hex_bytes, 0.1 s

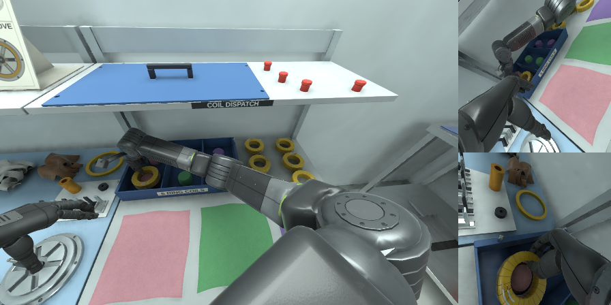R -374 531 408, 6 100 -5, -78 8 62, 14, tips 15 31 124, 22 61 126, 6 60 125, -12 56 122, -28 56 110. L -357 389 105, 0 100 0, -39 0 -92, 96, tips 15 12 123, 21 -106 124, 4 -106 125, -13 -107 122, -28 -104 102. Base. Head -35 44. Camera 592, 2 71 70, 100 -2 0

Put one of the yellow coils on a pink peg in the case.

800800800800800800FEF800800800800800800800800800800800800800800800800800800800800800000800800800800800800800800800800800800800800800800800800800800
